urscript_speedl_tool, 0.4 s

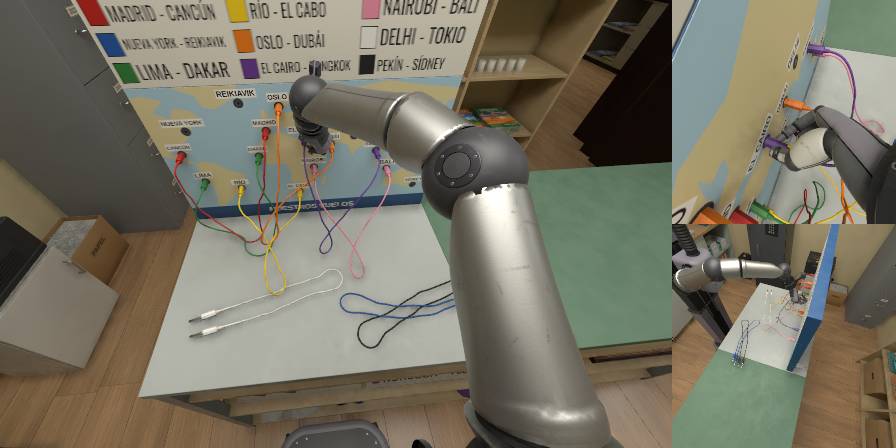R -74 340 567, -60 50 63, 70 71 9, 1, tips 11 31 103, 13 51 105, 5 37 53, -8 36 47. Base. Head -6 49. Camera 608, 0 75 66, 100 0 0

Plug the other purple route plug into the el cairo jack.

speedl(in_tool([-0.002, 0.001, -0.001, 0.00, 0.00, 0.00]), a=5)
rq_move(239)
set_thumb([-0.012, -0.069, 0.028])
set_index([-0.012, 0.074, 0.031])
set_middle([0.000, 0.000, 0.000])
set_ring([0.000, 0.000, 0.000])
set_base([0.001, 0.000, 0.001])
set_head([0.00, 0.00])
